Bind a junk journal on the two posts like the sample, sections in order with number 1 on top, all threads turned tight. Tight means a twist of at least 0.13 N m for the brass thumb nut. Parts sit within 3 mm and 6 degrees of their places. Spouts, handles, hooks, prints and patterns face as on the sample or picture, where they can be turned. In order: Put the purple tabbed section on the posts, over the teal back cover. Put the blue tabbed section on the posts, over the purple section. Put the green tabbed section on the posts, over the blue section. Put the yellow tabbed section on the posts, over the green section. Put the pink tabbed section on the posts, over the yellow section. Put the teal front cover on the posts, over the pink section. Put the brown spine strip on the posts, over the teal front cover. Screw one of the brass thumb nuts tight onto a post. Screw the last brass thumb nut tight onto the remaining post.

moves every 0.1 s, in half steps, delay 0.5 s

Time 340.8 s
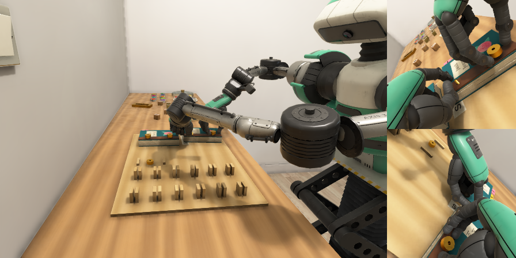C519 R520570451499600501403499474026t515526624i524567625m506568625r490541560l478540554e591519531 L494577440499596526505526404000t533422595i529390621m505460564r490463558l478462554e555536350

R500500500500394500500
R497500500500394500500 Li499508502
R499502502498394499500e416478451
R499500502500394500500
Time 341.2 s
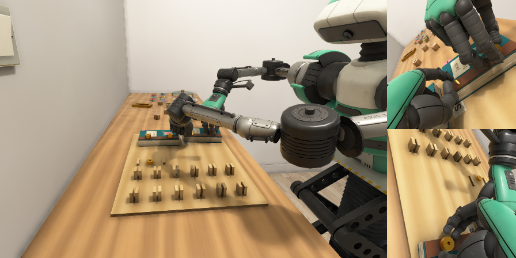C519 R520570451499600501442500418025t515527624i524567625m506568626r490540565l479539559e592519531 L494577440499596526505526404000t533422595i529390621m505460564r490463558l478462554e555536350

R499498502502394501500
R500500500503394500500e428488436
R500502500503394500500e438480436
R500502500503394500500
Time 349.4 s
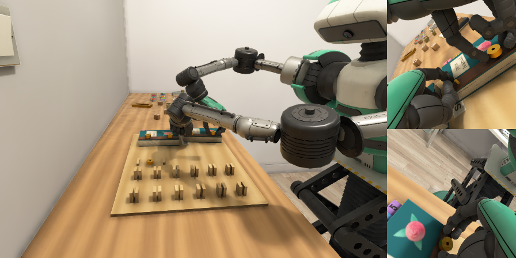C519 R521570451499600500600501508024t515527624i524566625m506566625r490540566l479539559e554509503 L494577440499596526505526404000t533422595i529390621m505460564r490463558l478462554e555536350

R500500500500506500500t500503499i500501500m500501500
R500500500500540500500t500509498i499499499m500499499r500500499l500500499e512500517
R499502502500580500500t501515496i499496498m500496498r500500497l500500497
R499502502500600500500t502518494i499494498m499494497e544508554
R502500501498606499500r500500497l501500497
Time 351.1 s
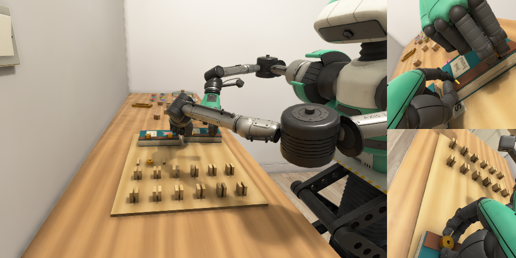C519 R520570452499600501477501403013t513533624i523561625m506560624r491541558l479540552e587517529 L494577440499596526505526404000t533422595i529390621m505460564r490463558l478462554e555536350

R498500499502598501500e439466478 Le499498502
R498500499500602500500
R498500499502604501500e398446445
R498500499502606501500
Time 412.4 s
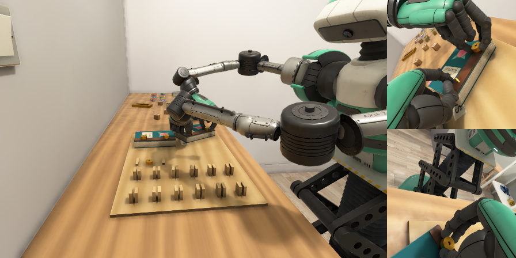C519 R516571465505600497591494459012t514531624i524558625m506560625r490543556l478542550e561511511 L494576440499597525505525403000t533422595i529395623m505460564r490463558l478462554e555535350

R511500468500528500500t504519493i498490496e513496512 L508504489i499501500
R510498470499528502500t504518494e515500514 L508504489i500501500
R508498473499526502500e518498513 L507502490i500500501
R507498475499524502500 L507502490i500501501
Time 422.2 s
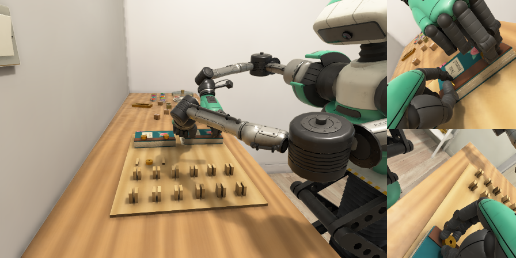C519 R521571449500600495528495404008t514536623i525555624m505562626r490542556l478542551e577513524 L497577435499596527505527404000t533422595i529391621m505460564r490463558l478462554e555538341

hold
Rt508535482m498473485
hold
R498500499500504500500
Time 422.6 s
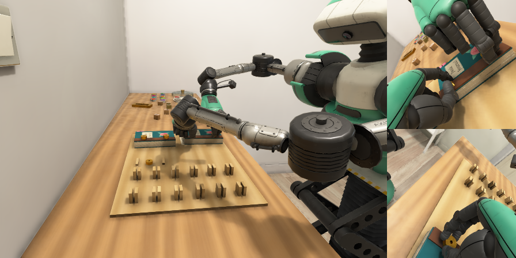C519 R522571449499600494517495402007t513536623i525554624m505563627r490542556l478542551e580514526 L497577435498596527505527404000t533422595i529391621m505460564r490463558l478462554e555538341

R498500499500514500500t509535481m498471483
R497500498500520500500
R497500498500514500500
hold
Rt511536481m498472483
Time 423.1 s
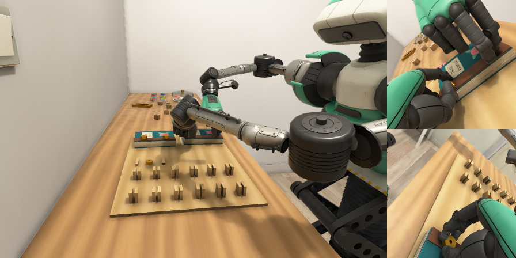C519 R522571449499600494511494401007t513536623i526553624m506563627r490542556l478542551e581515526 L497577435498596527505527404000t533422595i529390621m505460564r490463558l478462554e555538341

R496500499503502500500
hold
Rt512536481m498471483
Rt510528488i496490495m499477488
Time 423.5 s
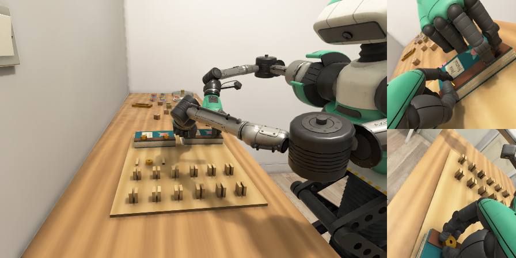C519 R522571449498600494502494400007t512536623i525552623m506563627r490542556l478542551e584516528 L497577435498596527505527404000t533422595i529390621m505460564r490463558l478462554e555538341

Rt503510497i498497499m500492497 Li500508503
Rt499499500i500501500m502501500
R497498500t499498500i500501500m504503501
Rt500498500i500501500m501502500
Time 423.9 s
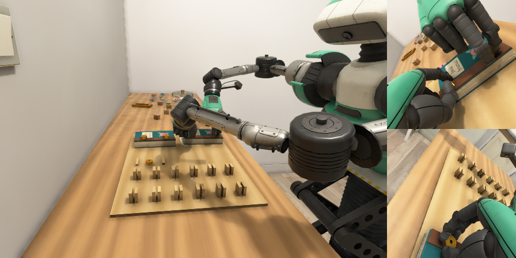C519 R522571449498600495501495400007t512536623i525552623m506564626r490542556l478542551e584516528 L497577435498596527505527404000t533422595i529390621m505460564r490463558l478462554e555538341

Rt500498500i500501500m501502500 Li500507502
Rt501495500i500506500m501504499r500499501l500499501
Rt502491501i499514500m501508499r500497503l500500503
Ri497516500m501505499r500499506l500499504
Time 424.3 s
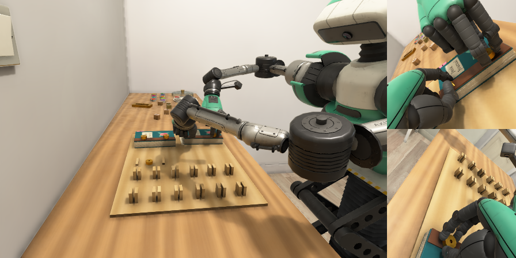C519 R522571449498600495501495400009t512535623i526554624m504564626r490542556l478542551e584516528 L497577435498596527505527404000t533422595i529390622m505460564r490463558l478462554e555538341

Rt502495500m500501499r500499505l501497504
Rt501498500i498502501m500497500l501498503 Li499508502
Rt501499500r500500502l501499504
Rr500500502
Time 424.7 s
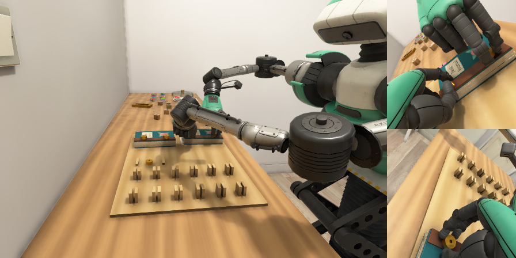C519 R522571449498600495500495400016t512532623i527557624m506568626r490542556l478541551e584516528 L497577435498596527505527404000t533422595i529390621m505460564r490463558l478462554e555538341

Rr500500502 Li500509503
Rr500500502
hold
Li499509503
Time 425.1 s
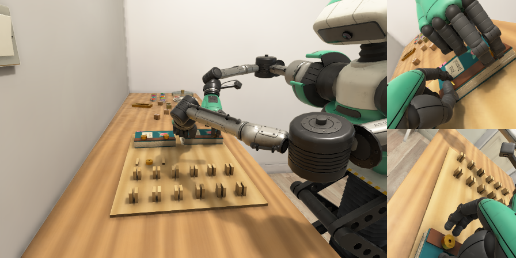C519 R521571449498600495500495400033t514524624i524572625m506572625r490540562l479539556e584516528 L497577435499596527505527404000t533422595i529390621m505460564r490463558l478462554e555538341

R500498500 L501508498
R500486500 L501494496497500500500
R499474502 L502476491i500509503e498480489
R500468500 L503466472e503478472
R501468498 L509464452500500500500i500501501e508484453
R500474497 L512472431e514492435
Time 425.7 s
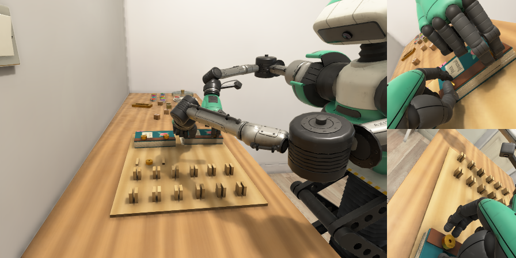C519 R521571449498600495500495400031t515524624i524570625m506570626r490540566l479539559e584516528 L497577435499596526505527404000t533422595i529390621m505460564r490463558l478462554e555538341

R497476498 L513476417i500493498e520494427
R490480493 L513478410i500493497e527496425
R482482484500502500500 L516476407e531494426
R469488469500504500500 L518476403e535494431
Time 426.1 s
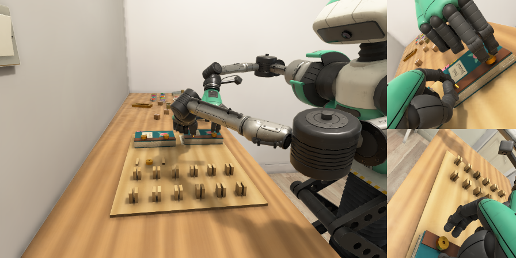C519 R521565449498600495500495400031t515524624i524570625m506570626r490540566l479539559e584515528 L498572431498597526505526404000t533422595i528399624m505460564r490463558l478462554e556535338

R454492455502506501500 L517474402e537494435
R438498443503508500500 L515474404e539492439
R428502436503508500500 L515476404e540492445
R424500432502508501500 L514472402e542490449
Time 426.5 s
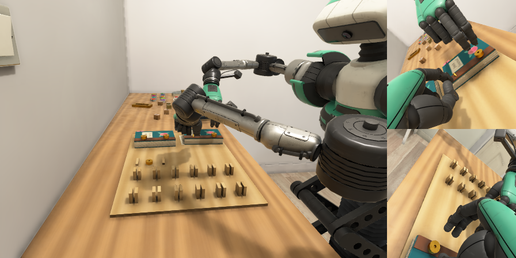C519 R520560448498600495500495400031t515524624i524570625m506570626r490540566l479539559e583513527 L501567413498596526505526404000t533422595i528392622m505460564r490463558l478462554e560534323

R425500430502508501500 L515476411e538492456
R425500430502508501500 L510486444
R423500429502508501500e439488416
R422502431502508501500e445496413
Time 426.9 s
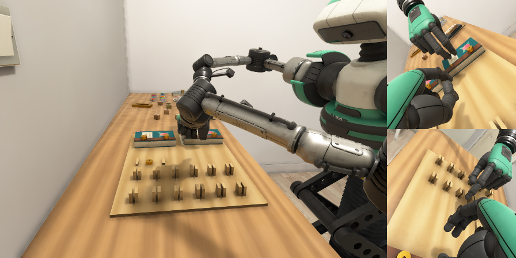C519 R509559438499600496496496400031t515524624i524570625m506570626r490540566l479539559e572508520 L505561392498596526505526404000t533422595i528390621m505460564r490463558l478462554e568532308

R424502432502508501500e450500407
R428510436502508501500
R433514439502508501500
R448536456502506501500
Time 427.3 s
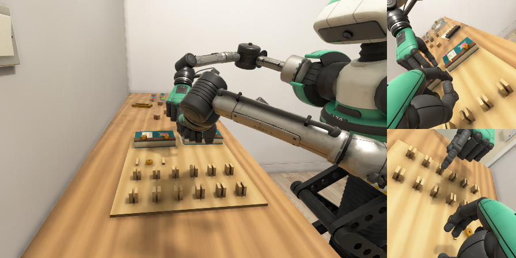C519 R494559424499600498491498400031t515524624i524570625m506570626r490540566l479539559e557504505 L507557377498596526505526404000t533422595i528390621m505460564r490463558l478462554e576531299

R466552472500504503500
R482538487
R494514498
hold
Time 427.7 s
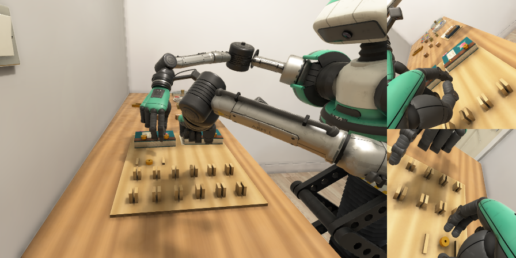C519 R478560409499600499485499401031t515524624i524570625m506570626r490540566l479539559e545505485 L507558377498597526505526404000t533422595i528390621m505460564r490463558l478462554e576531299

hold
hold
hold
R501516498
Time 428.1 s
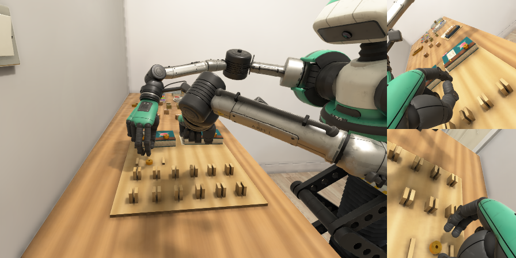C519 R470568402499600500482500402031t515524624i524570625m506570626r490540566l479539559e541511472 L507558377498597526505526404000t533422595i528390621m505460564r490463558l478462554e576531299

R501530498
R501534498
R500528500e498508496
R500524500
R500518500
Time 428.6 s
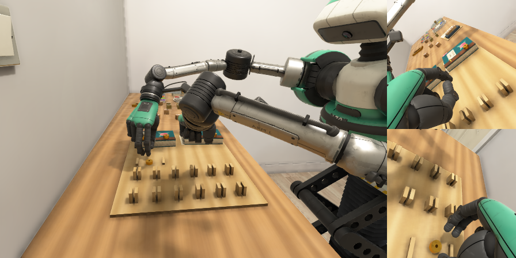C519 R470568402498600500482499402031t515524624i524570625m506570626r490540566l479539559e541511473 L507558377498597526505526404000t533422595i528390621m505460564r490463558l478462554e576531299

R503510500
hold
R500500500
R500500500
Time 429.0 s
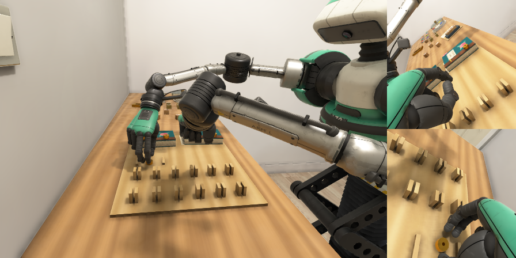C519 R470575402499600500482499402031t515524624i524570625m506570626r490540566l479539559e540514472 L507558377498597526505526404000t533422595i528390621m505460564r490463558l478462554e576531299

hold
hold
hold
R503500500
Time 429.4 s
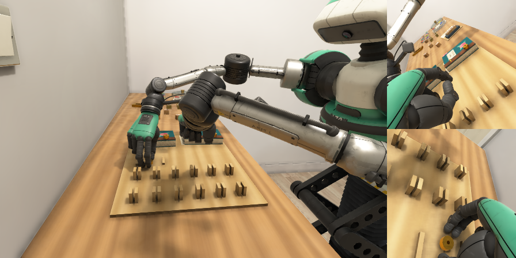C519 R470577402498600500482499402031t515524624i524570625m506570626r490540566l479539559e540515472 L507557377498597526505526404000t533422595i528390621m505460564r490463558l478462554e576531299

hold
Rt501500501
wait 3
R500502500
Rt502500500
hold
hold
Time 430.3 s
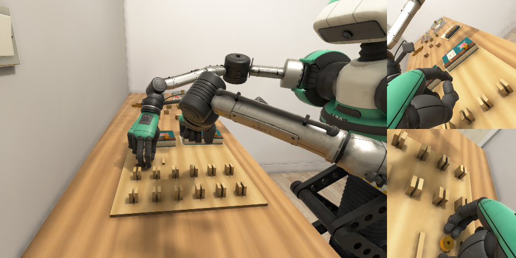C519 R470577402498600500482499402031t514524625i524570625m506570626r490540566l479539559e540515472 L507557377498597526505526404000t533422595i528390621m505460564r490463558l478462554e576531299

R501500498t501507500i500495500m500494500
R501498498t500506500
R501498498500500500500t500507500i500495500m500494500
Rt500506500i500495500m500494500
R500498500t500506500i500495500m500494500
Rt500502499i500494500m500499499
Rt500504499i500499500m500497499
R500494500t501510497i499497499m500495498
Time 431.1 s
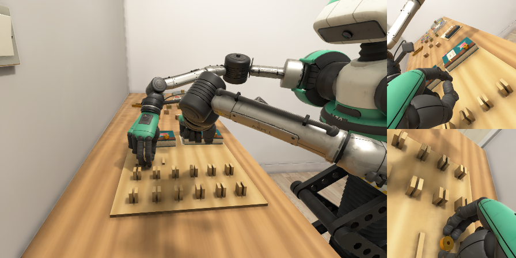C519 R470577402498600500482500402021t515529625i524566625m506565626r490540566l479539559e540515472 L507558377498597526505526404000t533422595i528390621m505460564r490463558l478462554e576531299

R502470501t501515496i499496498m500493497r500500497l500500497
R502444501i499495498l501500497
R507438508500494500500t501512496r500500497
R512444514500486500500r500500497l501501497e504474508
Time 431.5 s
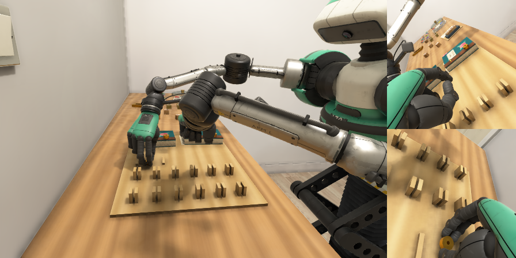C519 R470577401498600500482500402016t515530625i524561626m506562626r490540566l479539559e540515472 L507557377498597526505526404000t533422595i528390621m505460564r490463558l478462554e576531299

R516460522500480500500t501512497
R521474529500474500500r500500497l500500498 L504500505500498500500
R526488535501468498500i499495498r500500497l500500498 L522506537502486501500
R528496539501464498500 L546512572504472501500
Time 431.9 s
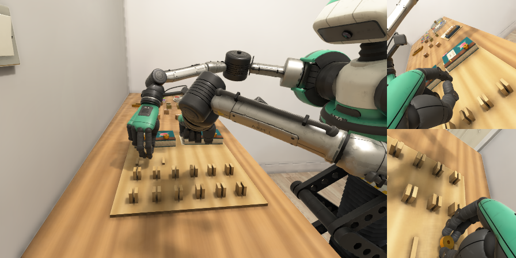C519 R470569402498600500483500402014t515533625i524561625m506561626r490540563l479539557e541513473 L507557377498597526505526404000t533422595i528390621m505460564r490463558l478462554e576531299

R531500539500462500500t501514495i499494498m499492497r500501498l500501498 L556514588506466502500
R531500539500462500500t501516495 L558514589505466504500e512484487
R531500539501464498500t501516495i499493498m500491497r499501499l500501499 L556516588505466504500
R530500540501464498500r499501499 L556516588506466502500
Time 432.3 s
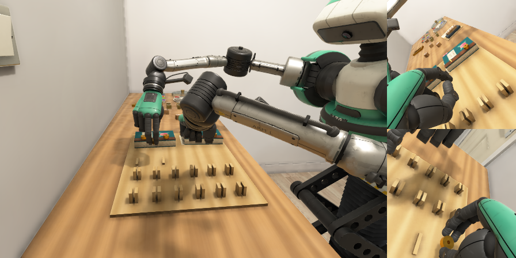C519 R474562407498600500499500400014t515532625i524561625m506561626r491540560l479539554e542509476 L508558378498596526507526404000t533422595i528390621m505460564r490463558l478462554e576531299

R530502540501464498500l500501499e504496511 L553516588506468502500
R528500539500464500500m499491496r500502499 L550514586506470502500
R528498539500464500500 L536512578504476501500
R531502539501462498500 L524512568504482501500
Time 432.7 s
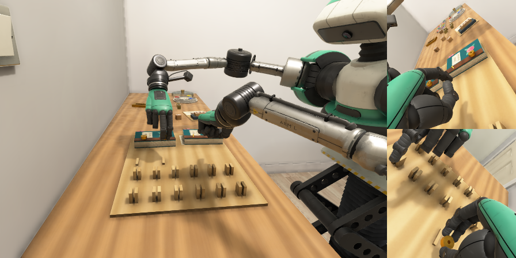C519 R481562415498600500527501404013t515533625i524561625m506561626r491541557l479540552e543511480 L519561397490596527530529409000t533422595i528390621m505460564r490463558l478462554e579530295

R528500539501462498500 L509512557503488502500
R529500537501464498500 L501514551502494501500
R529500537500464500500 L495514546
R531500539500464500500e507496518 L493514545
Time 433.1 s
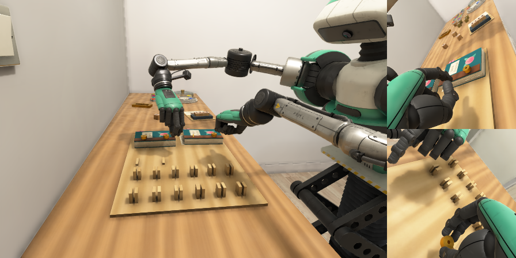C519 R486562423498600500549501413013t515533625i524561625m506561626r490542556l478541551e544510483 L529565414483595528547532418000t533422595i528390621m505460564r490463558l478462554e574529300

R531500539501464498500e506492515 L492514544
R530500540501464498500e508494516 L494514541
R528500539501464498500e509496517 L496508525
R528498536500458500500e506496512 L498502509
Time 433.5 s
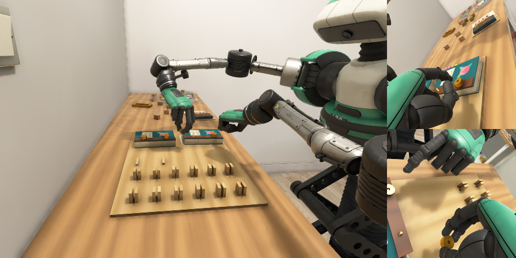C519 R493562433498600500574501433013t515533625i524561625m506561626r490543556l478542551e545511487 L531568428480594528554534423000t533422595i528390621m505460564r490463558l478462554e567536311

R519500522502434501500e492496484
R506500505503414500500e484492458 L501498498
R500514497501440498500
R500522497501478498500
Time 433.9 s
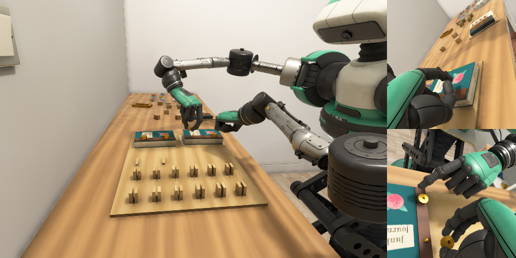C519 R500563441498600500590501456013t515533625i524561625m506561626r490543556l478542551e547510491 L530571437481594528554534423000t533422595i528390621m505460564r490463558l478462554e562539320

R500518500t501513496i498494498m500492497
R500506500t501511497i498495499m500493497
hold
hold
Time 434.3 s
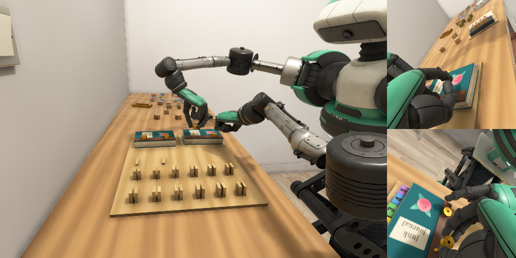C519 R503563445498600499600502504013t515533625i524561625m506561626r490543556l478542551e546509489 L530571438480594528554534423000t533422595i528390621m505460564r490463558l478462554e562540321

hold
R497504500 L498516506
R494510501 L497532510
R496512499 L498532509
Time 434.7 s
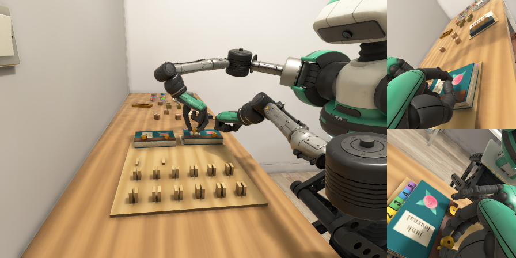C519 R503566445499600500600501508013t515533625i523561625m506561626r490543556l478542551e545510487 L529571438480594528554534423000t533422595i528390621m505460564r490463558l478462554e562540321

R498510499 L498522503
R500508500 L500516500
R502508501 L502514501
L502510501
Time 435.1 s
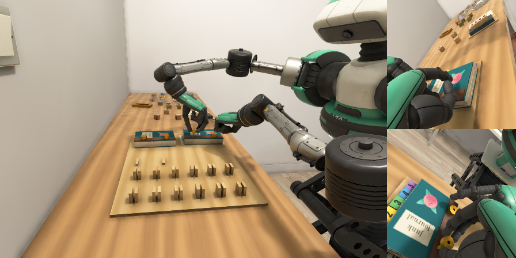C519 R502567445499600500600501507013t515533625i523561626m506561626r490543556l478542551e545511487 L529574438480594528554534423000t533422595i528390621m505460564r490463558l478462554e562540321

R500502500 Li500501501
hold
L500502500i501502501
hold
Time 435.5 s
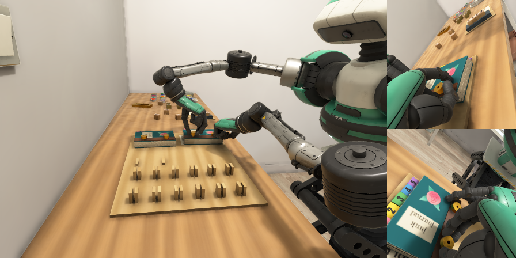C519 R502569445499600500600501507013t515533625i523561626m506561626r490543556l478542551e544512486 L529579439480594528554534423000t533422595i528390621m505460564r490463558l478462554e563544323

R503500500 L500506500
R504498498t500513496m500494498 L500508500i501503501
R504498498t500515496i499494498 L500508500
R503498500500506500500t500517495m500494498
R501498498499544502500t500518494 Li500504502
R500500500499584502500i499494498m500493497e519502547
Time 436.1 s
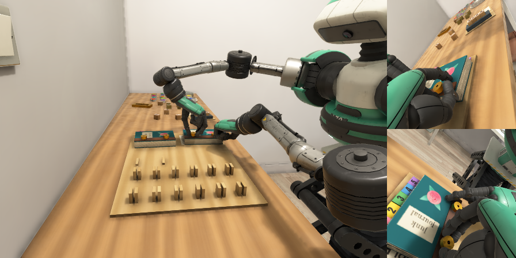C519 R502570445499600500600501507013t515532625i523561626m506561626r490543556l478542551e544512486 L529579439480594529554535424000t533422595i529389621m505460564r490463558l478462554e563545322

R502500501498602499500t501515495i499495498m500494497 Le495490504
R500498500498606499500t502513496 Li500505502
R500498500499606502500t503515496 Li500505502
R499498502499606502500t503516495i499494498m500493497e561498582
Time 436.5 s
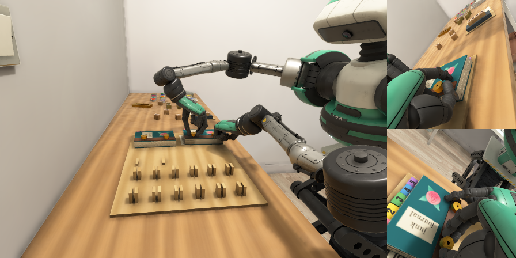C519 R502570445499600500600501506013t515532625i523560625m506560626r490543556l478542551e545512486 L529579439480593529554536424000t533422595i529389621m505460564r490463558l478462554e564545322

R499498502497604500500t502517495m500492497
R499498502497604500500i499493498e572492570
R499498502499606502500
R499498502499604502500t502516495
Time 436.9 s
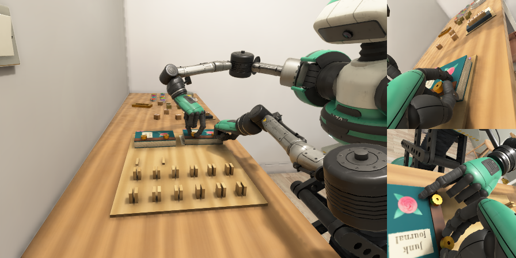C519 R502570445499600501580502440013t514532625i523561625m506561626r490543556l478542551e551513499 L529579439479593529554536424000t533422595i529389621m505460564r490463558l478462554e563544322

R499498502497596500500 Li499505502
R497498500497586500500
R497498500499582502500
R497498500500582500500 Li500506502
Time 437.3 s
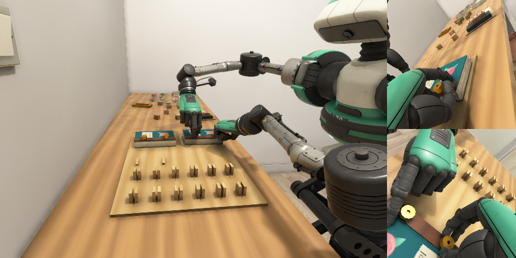C519 R502570445498600501524501403013t514533625i523561625m507561626r490543556l478542551e564512515 L529579439479593529554536424000t533422595i529389621m505460564r490463558l478462554e563544322

R497498500500582500500
R499500502500588500500e481484488
R497498500499594502500 Li500507502
R497498500500598500500e450474460
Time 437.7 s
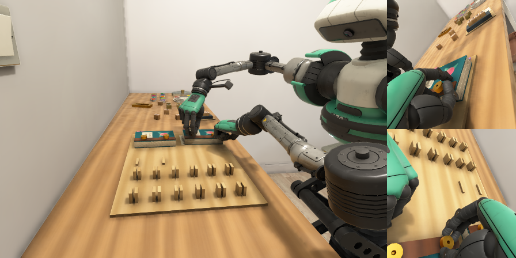C519 R502570445498600501445500416013t514533625i524561625m507561626r490543556l478542551e576512523 L529579439479593529554536424000t533422595i529389621m505460564r490463558l478462554e564544322

R497498500500604500500 Li500508502
R497498500500606500500e429468428
R497498500500606500500
R499498502500608500500t503516495e435482418 Li500508503
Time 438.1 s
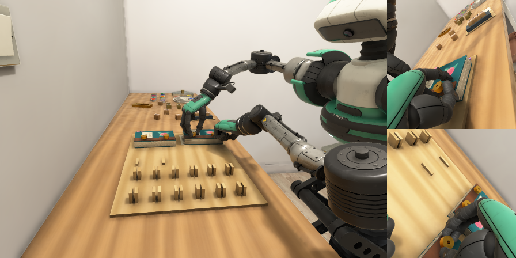C519 R502570445499600501407499464013t514533625i524561625m507561626r490543556l478542551e575510523 L529579439479593529554536424000t533422595i529389621m505460564r490463558l478462554e564544322

R500500500501606498500 Li500509503
R500498500501578498500
R500498500501536498500
R502498501498510499500
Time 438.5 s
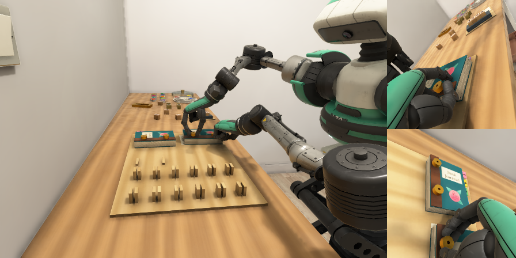C519 R502570445498600500407499537013t514533625i524561625m507561626r490543556l478542551e563504512 L529579439479593529554536424000t533422595i529389620m505460564r490463558l478462554e563544322

Li499510504
hold
R500500500t501507498i499497499m499496498
Rt499500500i500500499m500501500
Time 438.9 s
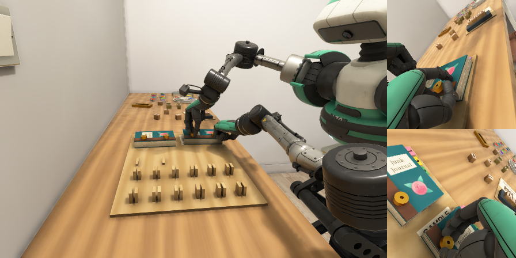C519 R502570445498600500450499587013t515533625i524561625m507561626r490543556l478542551e551503497 L528579439480593529554536424000t533422595i529389620m505460564r490463558l478462554e563544322

R500498500500472500500t500499500i500501500e512488514
R500498497500430500500t500499500i500501500m500502500
R501498498500404500500t500498500i500502500m500502500
R500500500502396501500t500497500i500503500m500503500e561514579
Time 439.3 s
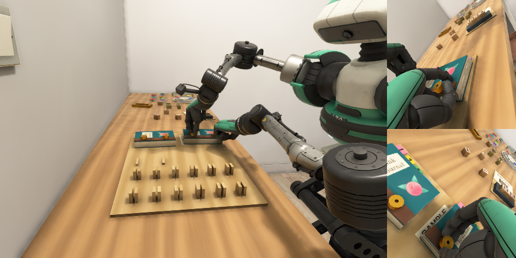C519 R502569445498600500458499591013t515533625i524561625m507561626r490543556l478542551e551503496 L529579439479593529554536424000t533422595i529390621m505460564r490463558l478462554e563544322

R500500500502394501500t500495499i500505500m500505499r500498503l501498502
R502500501500394500500t500497499i500503500m500503499r500498506l500498505e570526573 Li500510503
R502500501500396500500i500501500r500499504l500499504
R502500501500400500500m500499500r500500502l500499503
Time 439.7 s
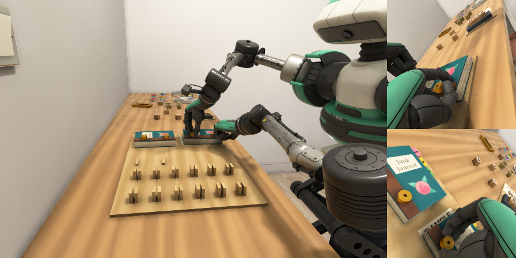C519 R501569445499600500438499578017t515531625i524563625m507563626r490543556l478542551e554502501 L529579439479593530554536424000t533422595i529390621m505460564r490463558l478462554e563544322

R502502501500406500500r500500502l500500502
R499500502498414499500
R499500502498418499500r500500502l501500502
R499500502498420499500r500500502
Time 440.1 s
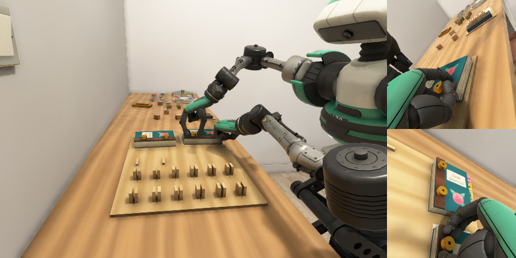C519 R502569445499600501401499511026t514527624i524567625m507568625r490541559l479540553e568506517 L529579439479593530554536424000t533422595i529390621m505460564r490463558l478462554e563544322

R499500502498420499500r500500502l500500502
R499500502500414500500r500500502l500500502 Li500510502
R500500500500406500500
R500500500500398500500e437502454
